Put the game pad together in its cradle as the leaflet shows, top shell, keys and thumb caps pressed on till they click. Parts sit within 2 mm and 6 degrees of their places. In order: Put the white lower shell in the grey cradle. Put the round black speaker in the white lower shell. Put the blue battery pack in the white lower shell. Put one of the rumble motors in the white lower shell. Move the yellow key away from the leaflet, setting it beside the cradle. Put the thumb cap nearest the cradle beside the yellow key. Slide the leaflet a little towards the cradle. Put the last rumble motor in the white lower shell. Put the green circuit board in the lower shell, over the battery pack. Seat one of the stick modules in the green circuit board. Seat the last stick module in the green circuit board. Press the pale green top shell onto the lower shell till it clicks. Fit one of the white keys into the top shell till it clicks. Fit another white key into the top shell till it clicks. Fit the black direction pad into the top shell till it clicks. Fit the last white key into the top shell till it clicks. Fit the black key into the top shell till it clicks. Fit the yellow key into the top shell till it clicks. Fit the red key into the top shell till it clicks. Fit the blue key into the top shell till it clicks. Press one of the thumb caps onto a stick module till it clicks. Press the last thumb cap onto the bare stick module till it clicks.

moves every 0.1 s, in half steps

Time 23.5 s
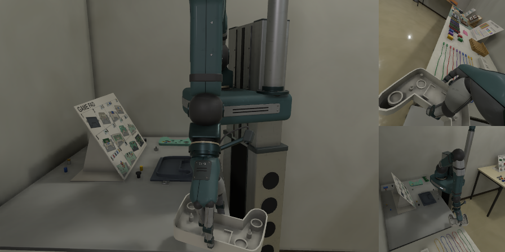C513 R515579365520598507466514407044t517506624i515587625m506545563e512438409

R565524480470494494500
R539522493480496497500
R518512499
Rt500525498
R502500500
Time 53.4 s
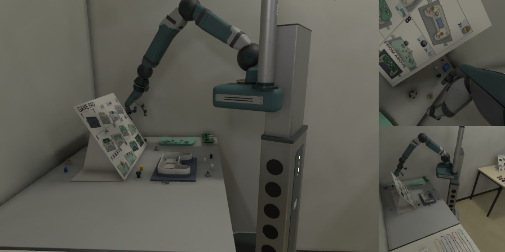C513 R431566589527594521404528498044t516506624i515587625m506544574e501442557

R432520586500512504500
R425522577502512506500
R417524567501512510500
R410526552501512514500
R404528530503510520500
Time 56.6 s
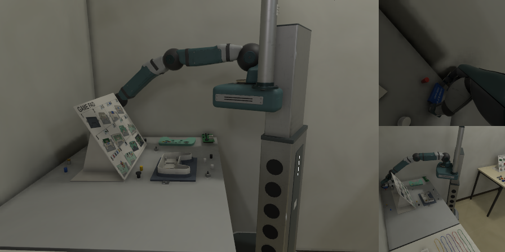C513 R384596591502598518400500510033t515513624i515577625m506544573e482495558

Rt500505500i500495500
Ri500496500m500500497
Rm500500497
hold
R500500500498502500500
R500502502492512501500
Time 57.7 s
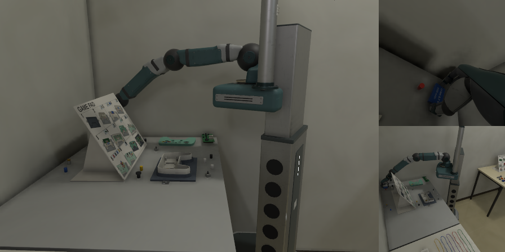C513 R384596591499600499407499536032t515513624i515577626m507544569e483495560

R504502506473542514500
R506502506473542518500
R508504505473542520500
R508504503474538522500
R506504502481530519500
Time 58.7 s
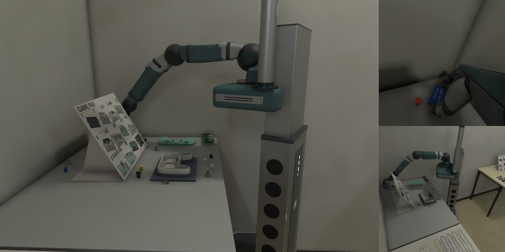C513 R385596591466590473438500578033t514513624i515578626m507544569e484490562

Rt500497500
Rt500497500
Rt499497500i500501500
Rt499497500
Rt499496500
Ri500501500
hold
Ri500501500
Rt500504500i500496500m500500506
Rt500505500i500495500
hold
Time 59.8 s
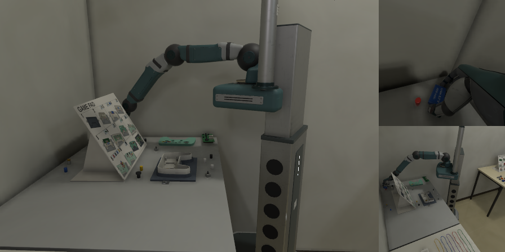C513 R385596591466590473438500578034t515512624i515578626m507544574e484490562

Rt500505500i500495500
Ri500494500
Rt500502500i500497500
Rt500507500i501492499m500500498
Rt500512499i501488498m500500497
R500498498t500514498i501487497m500500497
R500476500t500516498i501486497m500500497
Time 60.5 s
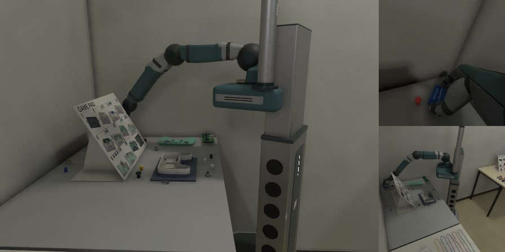C513 R385595591466590473437500578031t515513624i515575625m507544572e484490562

R498446502500500498500m500500497
R498416504498500494500m500500497
R496398504497500490500m500500497
R492390503495500484500
R490388503491498477500m500500497
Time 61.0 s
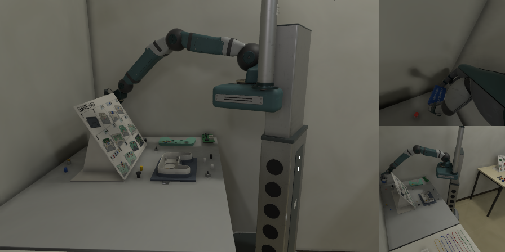C513 R384571592474592470438508578031t515513625i515575625m507544567e486474561

R490388497490498471500
R491392487488498469500m500500497
R496398468488496467500
R499404450488494469500
R506418432490494473500m500501498
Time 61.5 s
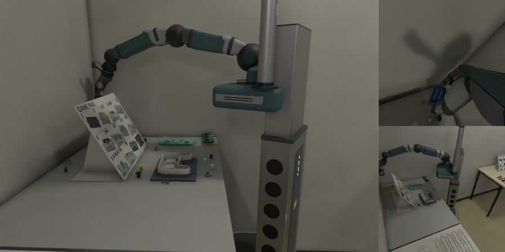C513 R384544584500591460441533574031t515513625i515575625m507544564e486470558

R516432417491492479500
R520444407495490486500
R525454401497490490500
R527462398496490494500
R529470396498490498500
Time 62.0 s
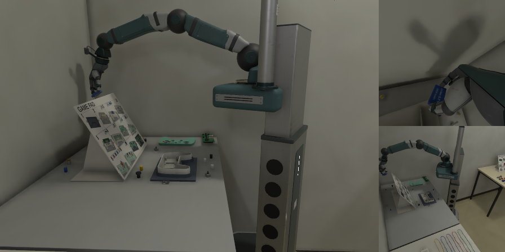C513 R391531559513589456439542567032t515513625i515575625m507545562e489456548

R531474394498488502500
R533476396500488504500
R533480396500488506500
R533482396500488506500
R535484394499488508500
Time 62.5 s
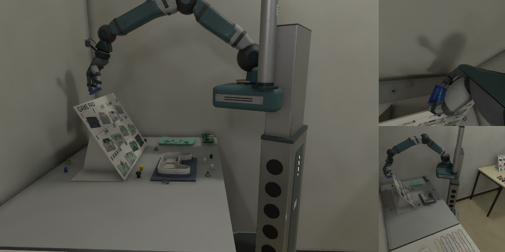C513 R399526534513589457431539560032t515513625i515575625m507545562e498440535

R535486394499486510500
R537488394497486510500
R537490394497486510500
R537492394497484512500
R537492394497484512500
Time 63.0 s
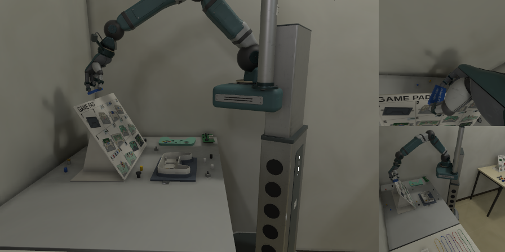C513 R408523506509590457419532550032t515513625i515575625m507545562e508430525

R539492394495484512500
R541494394495484514500
R541496394495484514500
R541498394493484514500
R541500394493482514500
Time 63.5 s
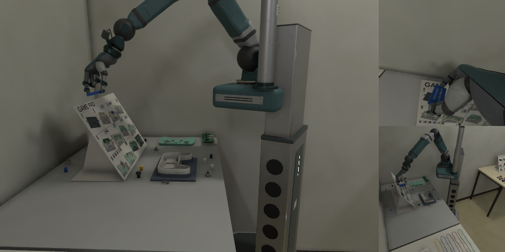C513 R420522476504589454408522534032t515513625i515575625m507545562e517425517

R543500395493482514500
R545504395491482513500
R545508397491482513500
R545512397491482511500
R545520399491482511500
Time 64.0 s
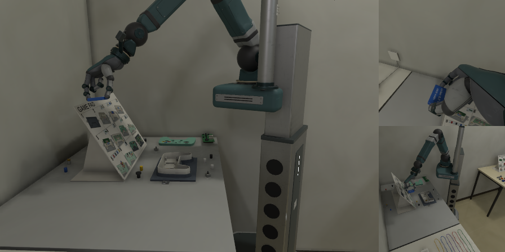C513 R431524448502586449402512516032t515513625i515575625m507545562e521424509

R542534405491482509500
R539548418493484508500
R528552446496490506500
R514548473496496504500
R507530490
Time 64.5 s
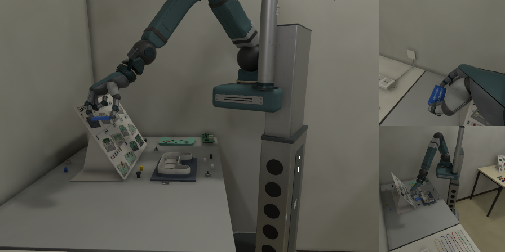C513 R438536433502584445400507506032t515513625i515575625m507545562e518429500

hold
R502500498
hold
hold
B497500495
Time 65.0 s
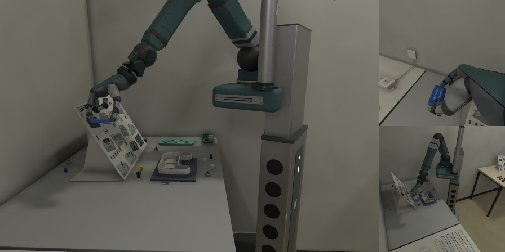C513 R438536433502583445400507506032t515513625i515575625m507545562e517430499

B492500487
B487500478
R502498502 B482500472
B476501464
B472501457
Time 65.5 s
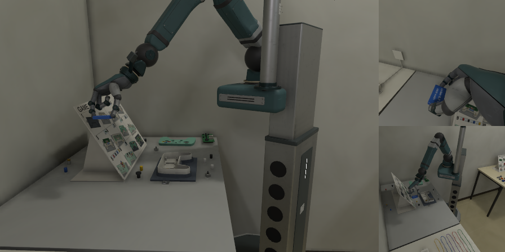C513 R435536446495583445402507519032t515513625i515575625m507545562e522430501

B468501452
R500500500 B464501445
R500500502 B461501437
B459502431
B457502426
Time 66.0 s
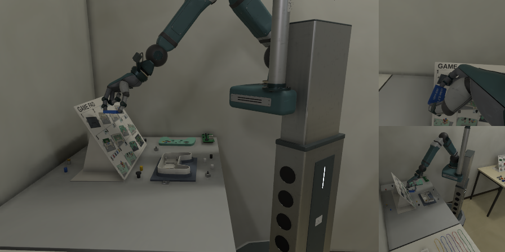C513 R436536470481583448410507543032t515513625i515575625m507545562e533430501

B456502424
B455502422
B455503421
R500500502 B456503421
B458503424
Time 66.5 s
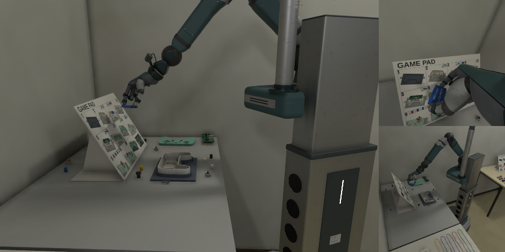C513 R445536497467583456427507568032t515513625i515575625m507545562e547430498

B460503428
B462502432
B465502439
B468502444
B473501451
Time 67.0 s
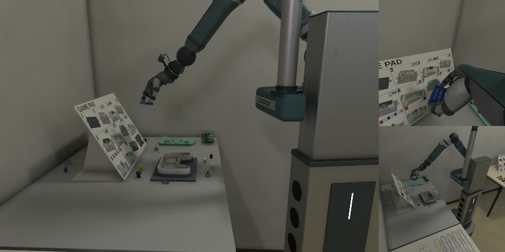C513 R458536516457584465445507583032t515513625i515575625m507545562e557430493

R500498500 B478501461
R498500500 B482501468
B487501477
R500500500 B493500487
R500500498 B497500495
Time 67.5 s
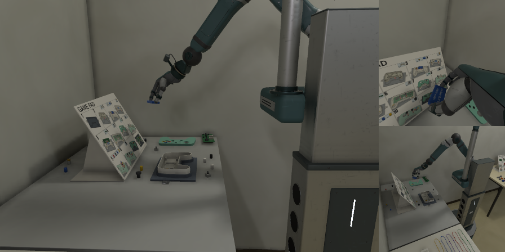C513 R463536521455583469452507588032t515513625i515575625m507545562e561430490

R500500500 B495500497
B488500496
B479500496
B471500499
B464500500
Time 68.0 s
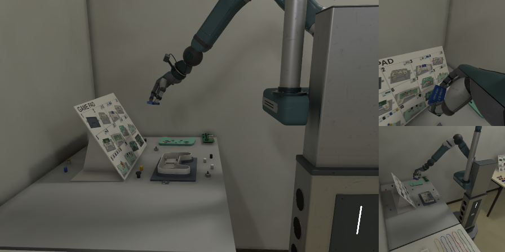C513 R463536513454583469453507588032t515513625i515575625m507545562e561430482

B457500499
B451500497
B445500497
B441500496
B437500495
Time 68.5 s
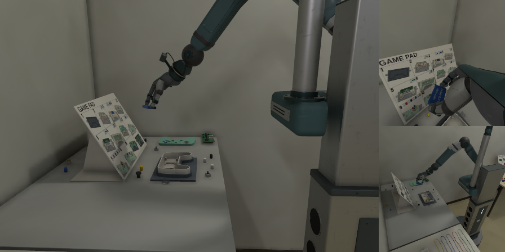C513 R463536487454583470455507589032t515513625i515575625m507545562e560430455

B433500494
B431500493
B429500493
B428500493
B428501493
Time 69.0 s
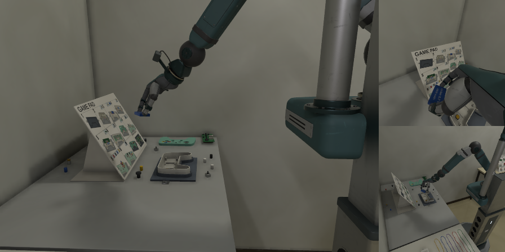C513 R463536453453583471457507590032t515513625i515575625m507545562e559430419

B429501492
B432500494
B435500495
B439500494
B443500494
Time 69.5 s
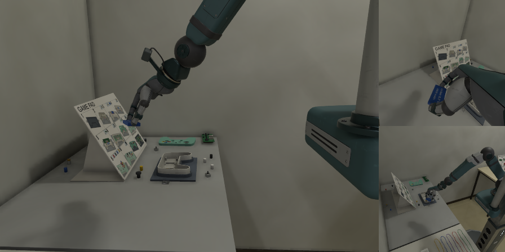C513 R461536420452583472459507591032t515513625i515575625m507545562e557430384

B448500494
B454500495
B460500496
B467500497
B475500497
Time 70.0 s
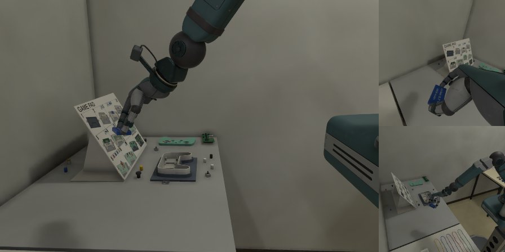C513 R460536400452583473460507592032t515513625i515575625m507545562e555430361

B483500498
B490500498
B496500502
B497500515
B494500533
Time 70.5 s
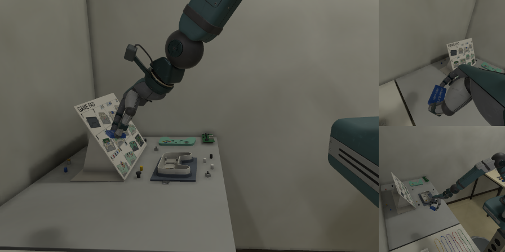C513 R457536393453583472458507590032t515513625i515575625m507545562e554430355

R498498494 B491500550
B489500561
R500500498 B488500563
B489500559
B491500549
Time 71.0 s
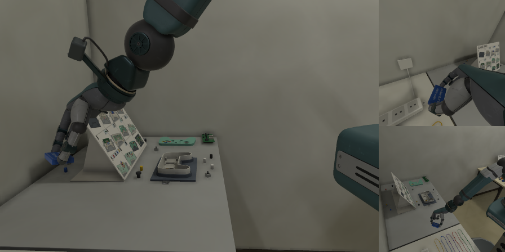C513 R444536353460583462439507579032t515513625i515575625m507545562e546430338

B494500533
R502498504500500500500 B497500514
R502498506
hold
hold
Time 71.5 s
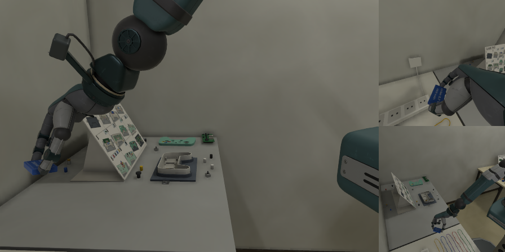C513 R442536346461583461436507577032t515513625i515575625m507545562e545430333

hold
hold
R500500500
hold
hold
R508508527500504500500
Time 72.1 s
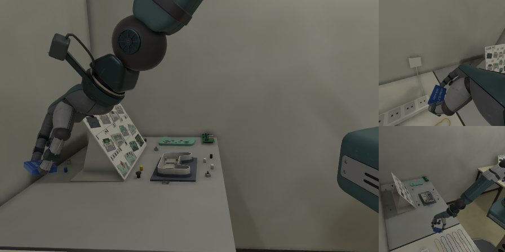C513 R442536346461583461436507577032t515513625i515575625m507545562e545430333

R516516555500510500500
R523524580500516502500
R528528594500518502500
R529530602500520502500
R531532606502520502500
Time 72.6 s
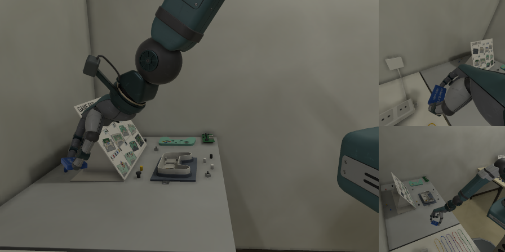C513 R447541364456583466446506584032t515513625i515575625m507545562e544433342

R531532606502518502500
R531530606502518500500
R531530606500520500500
R531532606500520502500
R531532606502518502500
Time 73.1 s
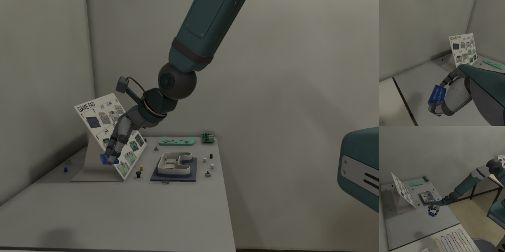C513 R454550392450583474462506592032t515513625i515575625m507545562e543439354

R533532606502518502500
R533530604502518502500
R531530604502518502500
R531532606502516500500
R531532604502516500500
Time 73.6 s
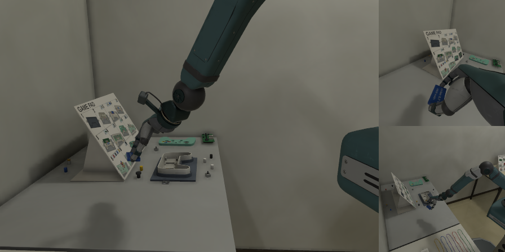C513 R463560423445582485479504598032t515513625i515575625m507545562e544449368

R533532604502516502500
R533532604502516502500
R531532604502516502500
R531532604502514502500
R533534604502514500500
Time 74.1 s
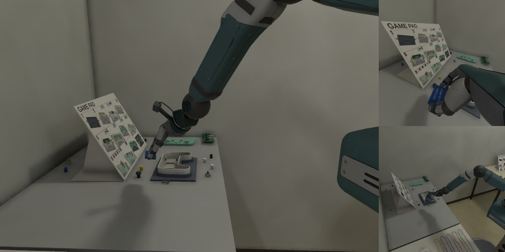C513 R469568448443582493492503600032t515513625i515575625m507545562e546463380

R533534604502514500500
R531536602502514502500
R529536600502512502500
R529538600502512502500
R530540596502512502500
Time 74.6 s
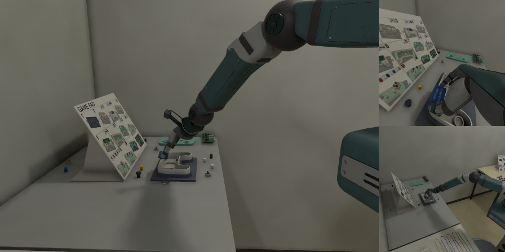C513 R477579478442581501505502600032t515513625i515575625m507545562e550485391

R523538576502508502500
R517532549502506500500
R510518525
hold
hold
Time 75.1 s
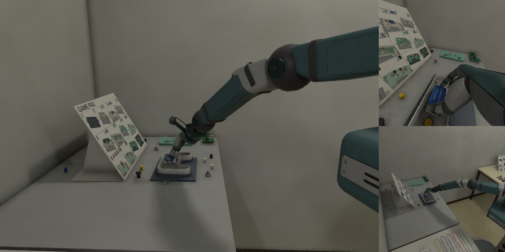C513 R481585490442581504510502599032t515513625i515575625m507545562e554503393

hold
R500512500504502506500
R500526500503506510500
R500530498501504508500
R500524500
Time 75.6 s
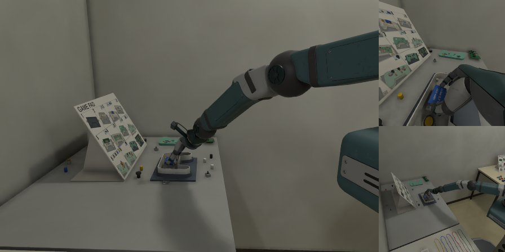C513 R481589490438578507512501599032t515513625i515575625m507545562e554507393

R500516500
R500508500
R502502500
R504502498
R502502500
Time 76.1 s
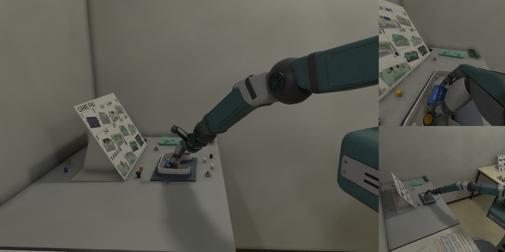C513 R481592490438578508512500599032t515513625i515575625m507545562e554509393

hold
hold
hold
Rt501508499i501493499
Rt501500500i500499500
Rt500498500i500502500
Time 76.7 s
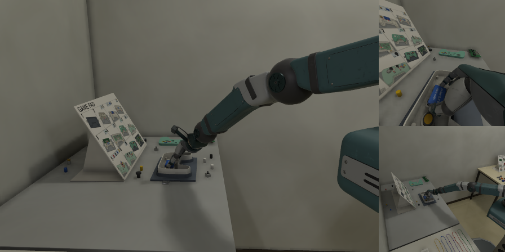C513 R481592490438578508512500599033t516512624i515576625m507545562e554510393

Rt500496500i500504500
Rt500496500i500505500
hold
Ri500502500
hold
hold
Rt499498500
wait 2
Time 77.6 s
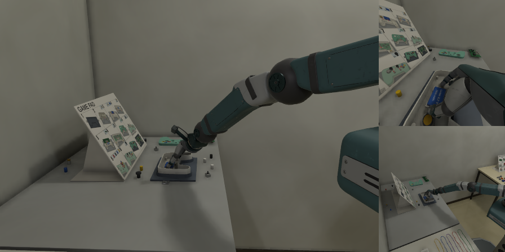C513 R481592490438578508512500599039t515509625i515581625m507545562e554510393

R498476498t499497500
R500450494500498498500t499505500i500494500m500499512
R503438478503492490500t500511500i500488500
R509446456505482482500i500488500
R512462445506478476500t500510500i500495500
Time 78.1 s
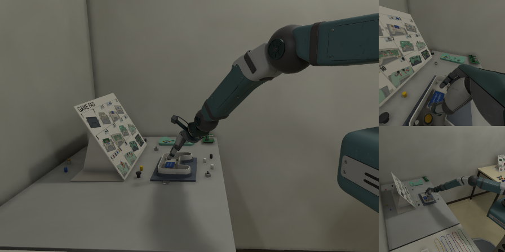C513 R483581486443582506506497600026t515516625i515571625m507544573e553490393

R514480439506474472500t500499500i500499500
R512492437506472472500t500506499i501492499m500500499
R512496441504474474500t500504500i500498500m500500501
R509498452503478480500t500505500
R504500464503484484500t500503500i500499500m500500501
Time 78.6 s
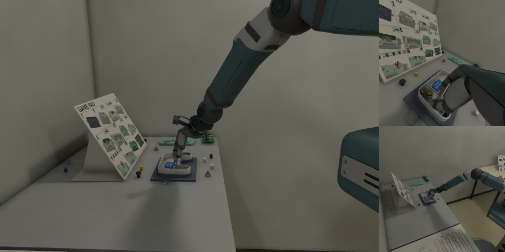C513 R487579470462593500483493598017t515523624i515567625m507544574e552474390

R501500480i500501500
hold
hold
hold
B497500495
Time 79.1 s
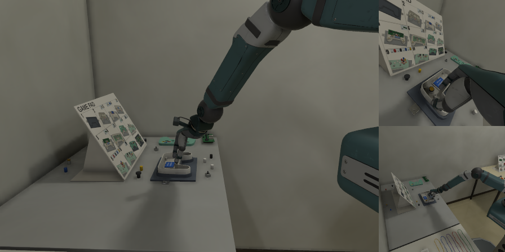C513 R487579468465594499479493597016t515525624i515568625m507544574e552472389

B488500481
R502498500 B478501464
R504496498 B471501453
B471501454
B478501465
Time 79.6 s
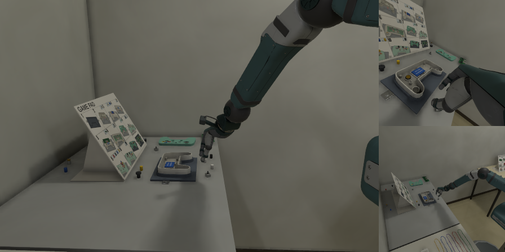C513 R513579470465594504493493600016t515525624i515568625m507544574e564472383

B490500482
B505500493
R498502502 B521500489
B536499478
R502504504 B547499469
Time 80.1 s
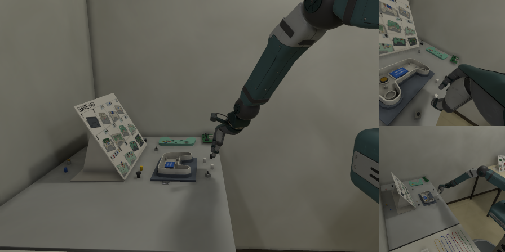C513 R521579480466594506498493600016t515525624i515568625m507544574e570472391

B554498467
R500500500 B557498465
B554498467
B547499473
B535499480
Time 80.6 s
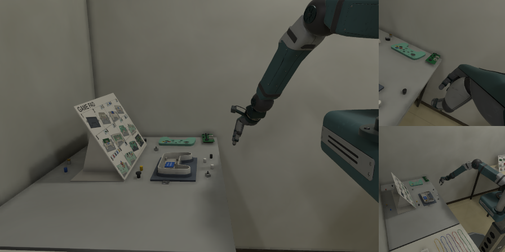C513 R548579520467594510510494599016t515525624i515568625m507544574e583472423

B520500488
R498498496 B508500497
R498496496 B507500504
B513500510
B522500515
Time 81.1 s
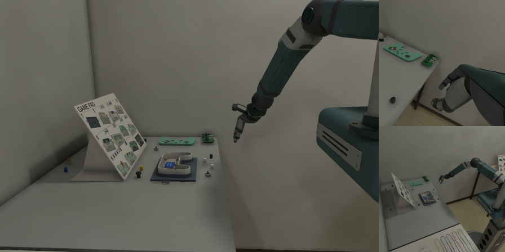C513 R548579527467594510510493599016t515525624i515568625m507544574e585472431

B530500519
B537501523
R498500500500498500500 B543501528
B549501531
B554502534
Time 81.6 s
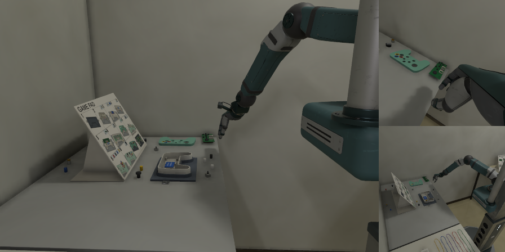C513 R532579542466594506500493600016t515525624i515568625m507544574e579472449

R500502502 B559502538
B564502539
B567502541
R500500500 B570503545
B571503545
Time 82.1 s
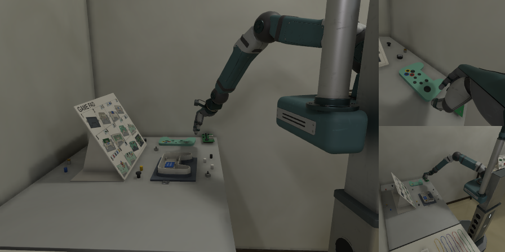C513 R506579562465594501485493599016t515525624i515568625m507544574e565472478

R498500498500500500500 B572503544
B571503544
B570503544
B568503542
R500498500 B566503541
